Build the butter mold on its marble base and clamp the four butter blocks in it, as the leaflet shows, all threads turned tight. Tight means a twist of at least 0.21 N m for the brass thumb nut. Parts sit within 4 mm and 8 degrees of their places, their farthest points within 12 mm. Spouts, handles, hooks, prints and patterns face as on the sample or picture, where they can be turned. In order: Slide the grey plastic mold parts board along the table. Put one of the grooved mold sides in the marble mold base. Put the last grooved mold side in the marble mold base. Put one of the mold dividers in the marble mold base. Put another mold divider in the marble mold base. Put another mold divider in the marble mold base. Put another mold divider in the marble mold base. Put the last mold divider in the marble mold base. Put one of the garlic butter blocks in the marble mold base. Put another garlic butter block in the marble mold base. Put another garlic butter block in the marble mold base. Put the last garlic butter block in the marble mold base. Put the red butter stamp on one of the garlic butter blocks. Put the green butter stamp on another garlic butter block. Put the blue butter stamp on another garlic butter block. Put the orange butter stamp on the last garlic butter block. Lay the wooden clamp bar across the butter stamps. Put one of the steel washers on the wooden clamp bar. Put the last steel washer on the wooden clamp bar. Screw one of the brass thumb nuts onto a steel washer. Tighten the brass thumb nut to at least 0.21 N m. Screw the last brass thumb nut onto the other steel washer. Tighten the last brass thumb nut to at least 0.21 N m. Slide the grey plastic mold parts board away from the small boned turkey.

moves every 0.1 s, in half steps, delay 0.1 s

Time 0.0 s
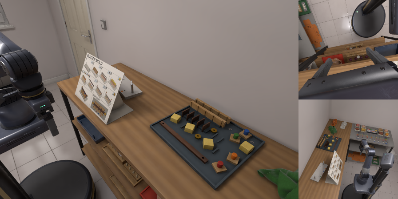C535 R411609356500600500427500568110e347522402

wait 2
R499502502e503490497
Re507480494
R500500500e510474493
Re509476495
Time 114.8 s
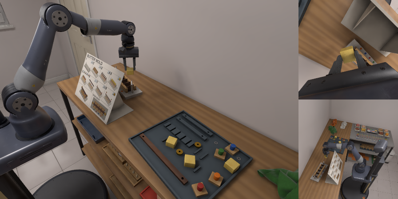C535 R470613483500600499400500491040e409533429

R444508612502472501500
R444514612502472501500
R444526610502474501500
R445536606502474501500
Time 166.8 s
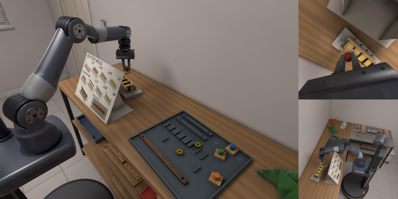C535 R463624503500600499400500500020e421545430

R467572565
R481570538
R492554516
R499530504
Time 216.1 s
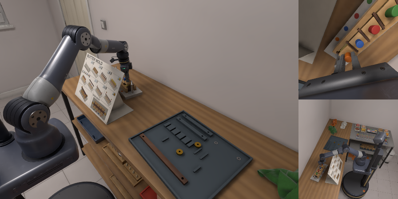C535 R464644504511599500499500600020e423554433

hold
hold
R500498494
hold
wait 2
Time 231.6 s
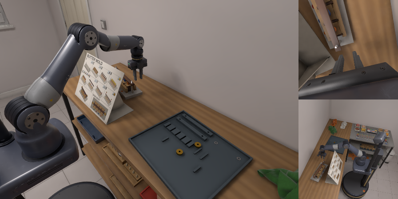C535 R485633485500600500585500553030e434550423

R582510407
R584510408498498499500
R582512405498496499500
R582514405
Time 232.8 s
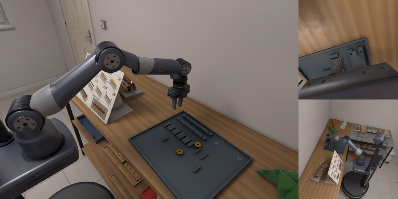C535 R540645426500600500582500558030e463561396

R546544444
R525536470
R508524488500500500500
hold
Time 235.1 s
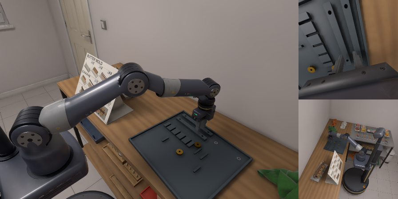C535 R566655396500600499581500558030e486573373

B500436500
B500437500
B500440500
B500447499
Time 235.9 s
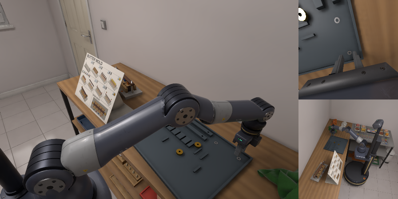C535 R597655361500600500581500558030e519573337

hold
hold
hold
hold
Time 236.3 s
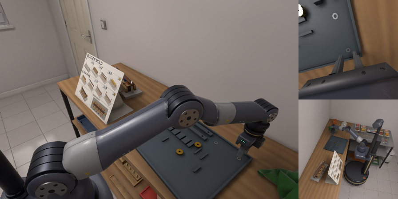C535 R598655360500600500581500558030e521573335

hold
hold
hold
R498500499500500500492
R498506499
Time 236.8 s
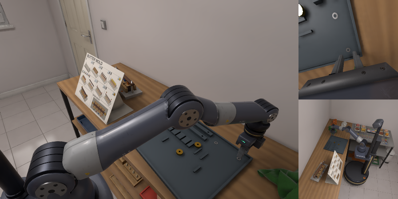C535 R599655359500600500581500558030e521573335

R497510501
R497510501
R497508501
R497508501
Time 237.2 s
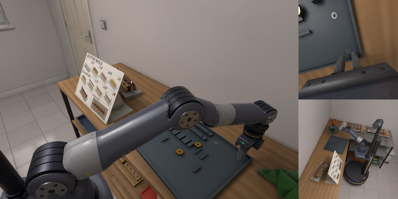C535 R599657360500600500581500558022e521575335

R497510501
R497510501
R497510501
R497510501
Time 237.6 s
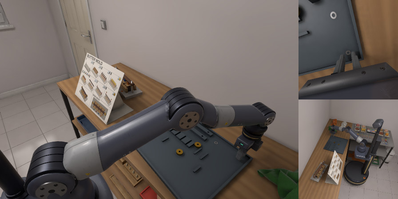C535 R598659360500600500581500558022e522575335

R497510501
R497510501
R498508499
R498506499
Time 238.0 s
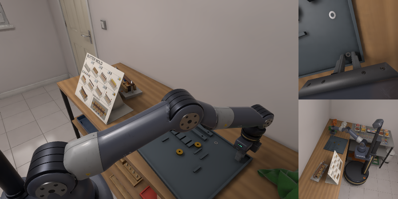C535 R598662361500600500581500558022e522577336

R498506499
R498506499
R498504499
hold
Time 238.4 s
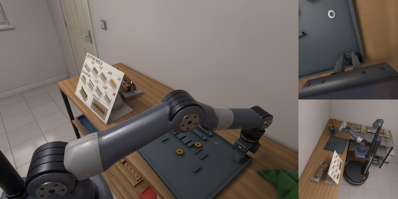C535 R598664361500600500581500558022e522578336

hold
R498500499500500500490
hold
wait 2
R497494501
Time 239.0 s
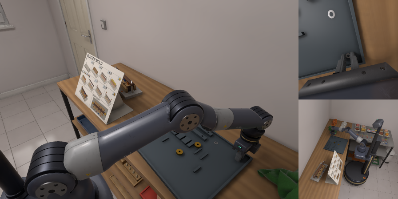C535 R598664361500600500581500558015e522578336

R494478506500500500496
R482460521
R462450544500498500500
R442452565500494500500
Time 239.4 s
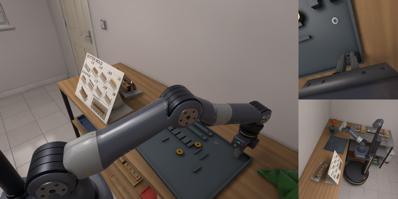C535 R596658364500600500581500558015e521574337

R430454582500490500500
R425460587500488500500
R421464592500488500500
R421466590500488500500
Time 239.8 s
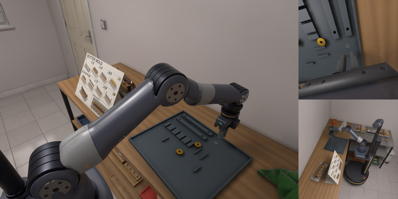C535 R580649382501600499576500564015e512562345

R423468590502486501500
R423470590501486503500
R421472590499486502500
R421472592500488500500
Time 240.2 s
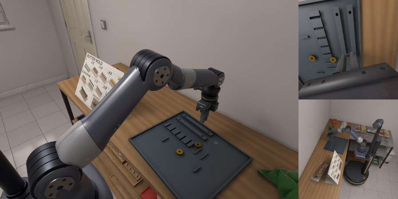C535 R562642405500600499569500573015e499554356

R421472592502488501500
R421474592502486501500
R421474592500486500500
R421474592500486500500
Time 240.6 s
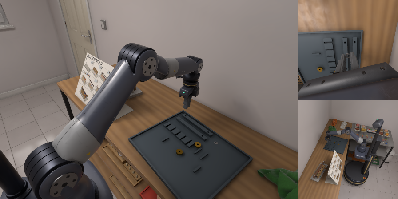C535 R546637423500600500562500579015e492553363

R421476590500486500500
R421478590502488501500
R423480590502488501500
R424484588500488500500
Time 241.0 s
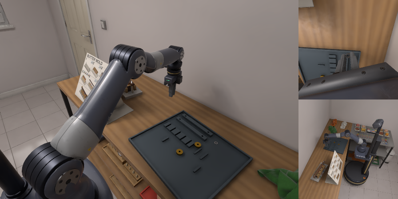C535 R529632443501600500554500584015e484557373

R431490580500492500500
R446498562502496501500
R464506539
R480508521
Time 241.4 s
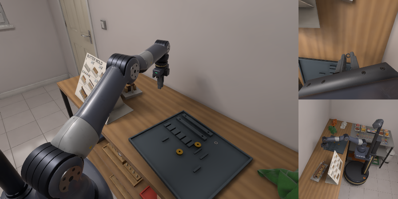C535 R516631459501600500549500587015e478567383

hold
hold
R501498496
hold
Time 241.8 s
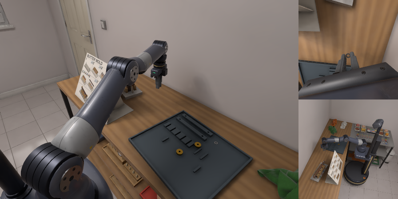C535 R514632461500600500549500587015e477571385

B500502500
B500507500
B500516500
B500525500
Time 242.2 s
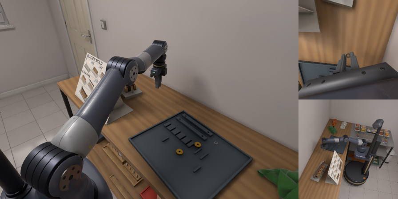C535 R513632463500600500549500587015e476571386

B500534500
B500542500
B500548500
B500554500
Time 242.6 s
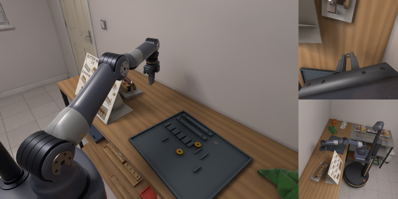C535 R500632477500600500549500587015e463571401

R499498497 B500560500
B500564500
B500567500
B500568500
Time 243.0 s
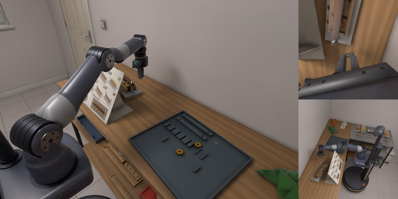C535 R484632494500600500549500587015e450571416

B500569500
B500569500
B500568501
B500564501
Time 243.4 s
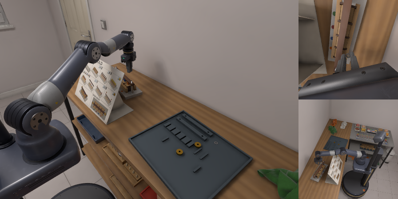C535 R461632520501600500549500587015e424571444

B500561500
B500556500
B500550500
B500544500
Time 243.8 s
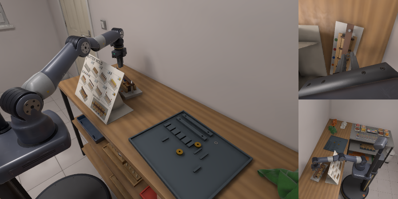C535 R447632537501600500549500587015e412571458

B500536500
B500527500
B500518500
B500510500
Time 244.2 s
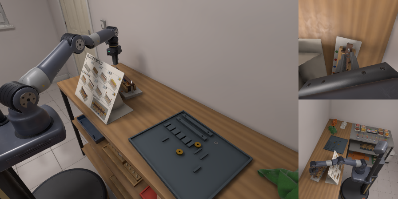C535 R437632547501600500549500587015e401571470

hold
hold
hold
hold
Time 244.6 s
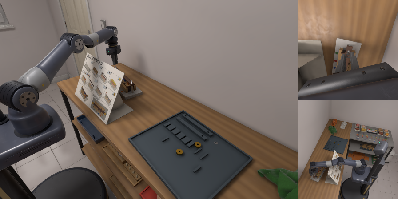C535 R436632548500600500549500587015e399571472

hold
hold
hold
R503502499
R505506497
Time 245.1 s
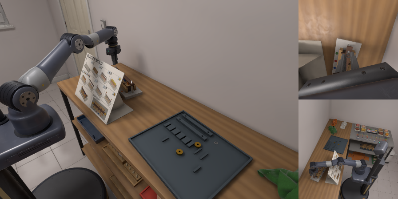C535 R436632549501600500549500587015e399571472

R503510497
R501510496
R499506497
hold
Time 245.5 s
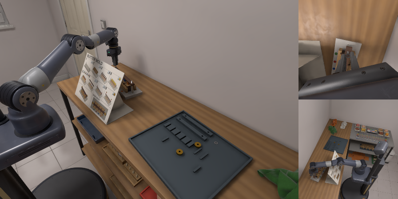C535 R437635549500600500549500587015e399572473

hold
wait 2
R502498494
hold
hold
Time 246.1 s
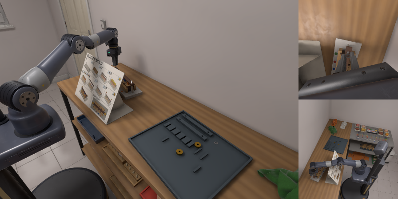C535 R437635548500600500549500587015e400572472

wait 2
R499500497
R499504497
R499506497
R499506497
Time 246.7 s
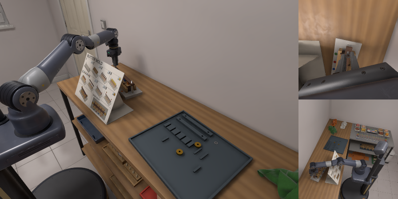C535 R437635548501600500549500587015e399572472

R499508497
R499508496
R499508496
R501506498
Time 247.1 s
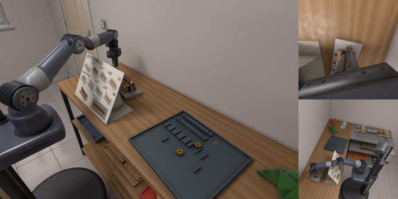C535 R437638548500600500549500587015e399572473

R501506498
R499508496
R499508496
R499506497
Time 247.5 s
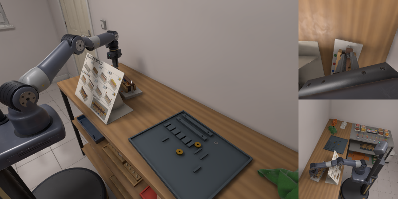C535 R437640548500600500549500587015e400572473

R501504498
hold
hold
hold
R499498497500498500510
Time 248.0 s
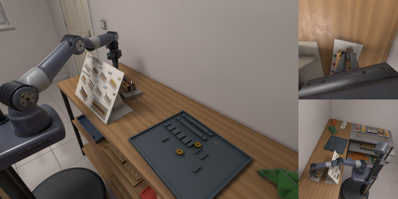C535 R437641548500600500549500587015e400573473

R499498497500498500507
R499498497500500500500
hold
R501488496
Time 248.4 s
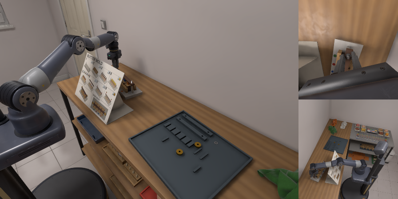C535 R437641548500600500549500587022e400573473

R504470493
R518454477
R537450451
R558460427
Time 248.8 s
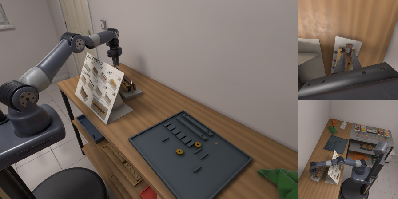C535 R440634545501600500549500587022e400570471

R575480409
R584496400500498500500
R586508396500496500500
R583512397
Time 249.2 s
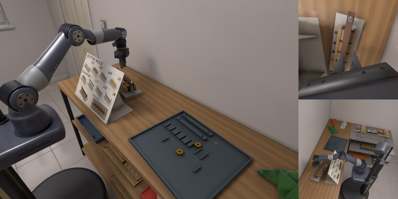C535 R456631526500600500548500588022e406557460

R586514396500498500500
R584514400500496500500
R584514400
R582514399
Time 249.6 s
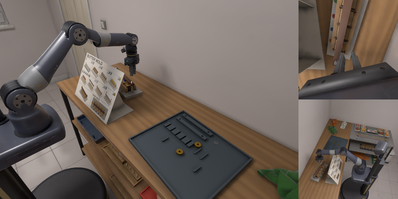C535 R477635502500600500545500589022e417553447

R585516398498498499500
R585516398498496499500
R584516400501496498500
R582518399
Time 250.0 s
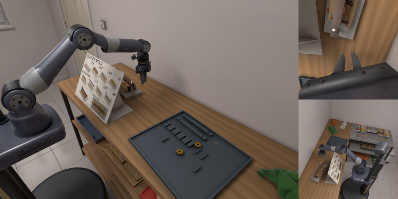C535 R494638482500600500544500590022e425555439

R584520400500498500500
R584522400
R582524401498496499500
R576528405
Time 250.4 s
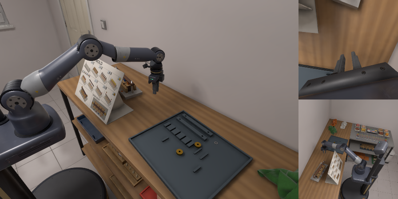C535 R512643461499600500542500591022e436563429

R569534414501498498500
R554536434
R533534458
R515524482
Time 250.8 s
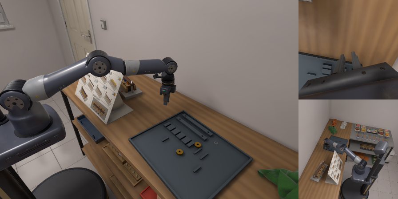C535 R526650444500600500541500591022e445578421

R504508495
hold
hold
hold
hold
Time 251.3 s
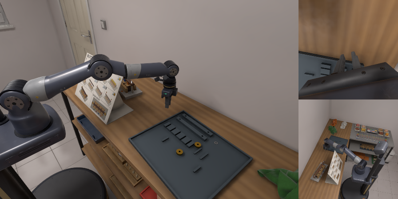C535 R527653443500600500541500591022e447582420

R495498503
hold
hold
hold
B500497500
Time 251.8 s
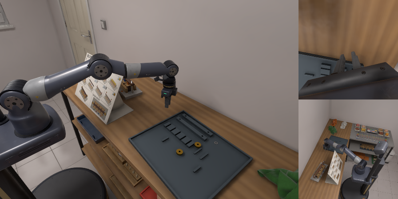C535 R527653443500600500541500591022e446581420

B500490500
B500479500
B500467500
B500456500
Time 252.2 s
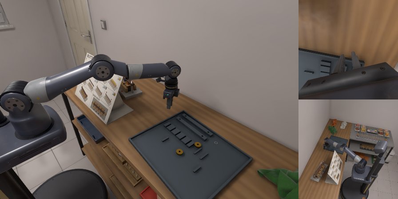C535 R532652437500600500541500591022e452581414

B500448500
B500443500
B500439500
B500436500
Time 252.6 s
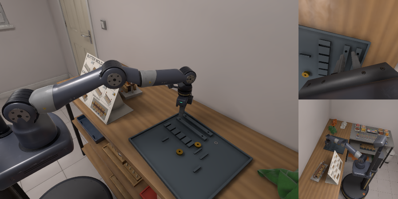C535 R547653421500600500541500591022e464581400

B500435500
B500435500
B500438500
B500444500
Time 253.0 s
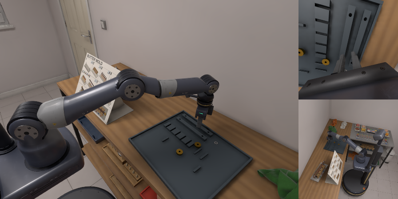C535 R566653400500600500541500591022e483581379

B500453500
B500461500
B500471500
B500481500
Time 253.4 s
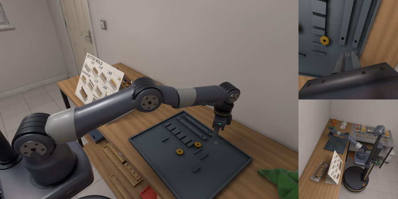C535 R580653384500600500541500591022e499581361

B500492500
hold
hold
R496506501 B500499500
